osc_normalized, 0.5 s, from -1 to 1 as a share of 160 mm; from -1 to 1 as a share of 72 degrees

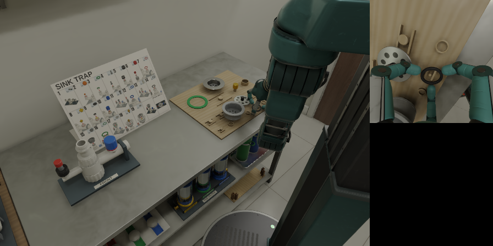R 118 -454 11, 13 -13 -98, -71 68 -18, 47, tips 0 -32 136, 27 16 137, -27 16 136. Base. Camera 171 529 783, 21 -70 -68, -96 -27 -2

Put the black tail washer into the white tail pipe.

[0.000, 0.000, 0.000, 0.000, 0.000, 0.000, 0.49, 0.000, 0.027, 0.000, -0.006, -0.011, 0.001, 0.041, -0.020, 0.000, 0.000, 0.000, 0.000]
